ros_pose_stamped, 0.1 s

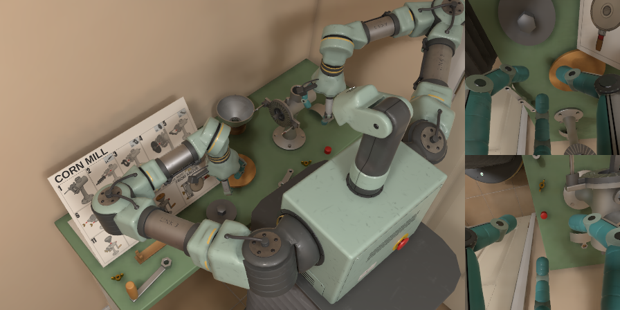R 347 -273 239, 0 0 -100, 78 -62 0, 68, tips 0 -42 146, 37 21 146, -36 21 147. L 394 28 113, 1 -21 -98, 92 39 -8, 37, tips 0 27 146, 23 -13 146, -22 -13 146. Base. Camera -216 516 1227, 48 -39 -79, -63 -77 0
right_pose: {position: {x: 0.3465, y: -0.2732, z: 0.2394}, orientation: {x: -0.901, y: -0.433, z: -0.002, w: 0.002}}
right_gripper: {position: 0.0684}
right_thumb: {thumb_x: 0.0000, thumb_y: -0.0419, thumb_z: 0.1465}
right_index: {index_x: 0.0369, index_y: 0.0213, index_z: 0.1464}
right_middle: {middle_x: -0.0364, middle_y: 0.0211, middle_z: 0.1468}
left_pose: {position: {x: 0.3938, y: 0.0277, z: 0.1127}, orientation: {x: 0.545, y: 0.831, z: -0.087, w: 0.062}}
left_gripper: {position: 0.0368}
left_thumb: {thumb_x: 0.0000, thumb_y: 0.0267, thumb_z: 0.1464}
left_index: {index_x: 0.0227, index_y: -0.0134, index_z: 0.1464}
left_middle: {middle_x: -0.0224, middle_y: -0.0133, middle_z: 0.1464}
base: {forward: 0.0000, left: 0.0000, turn_left: 0.000}

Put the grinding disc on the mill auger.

right_pose: {position: {x: 0.3466, y: -0.2731, z: 0.2394}, orientation: {x: -0.901, y: -0.433, z: -0.002, w: 0.002}}
right_gripper: {position: 0.0681}
right_thumb: {thumb_x: 0.0000, thumb_y: -0.0422, thumb_z: 0.1463}
right_index: {index_x: 0.0365, index_y: 0.0212, index_z: 0.1463}
right_middle: {middle_x: -0.0362, middle_y: 0.0209, middle_z: 0.1461}
left_pose: {position: {x: 0.3877, y: 0.0425, z: 0.1079}, orientation: {x: 0.595, y: 0.801, z: -0.054, w: 0.042}}
left_gripper: {position: 0.0367}
left_thumb: {thumb_x: 0.0000, thumb_y: 0.0264, thumb_z: 0.1461}
left_index: {index_x: 0.0225, index_y: -0.0137, index_z: 0.1465}
left_middle: {middle_x: -0.0227, middle_y: -0.0136, middle_z: 0.1465}
